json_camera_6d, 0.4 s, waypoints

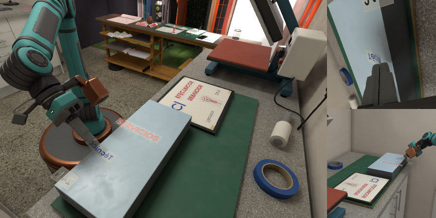R -201 78 472, 59 79 18, -65 32 69, 0. Camera 474, 5 -78 -63
{"arm": {"position": [-0.201, 0.078, 0.472], "rotation": [-0.487, 0.526, -0.697, -0.645, 0.322, 0.693], "gripper": 0.000}}

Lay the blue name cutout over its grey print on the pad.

{"arm": {"position": [-0.159, 0.035, 0.423], "rotation": [-0.530, 0.511, -0.676, -0.796, -0.027, 0.604], "gripper": 0.000}}
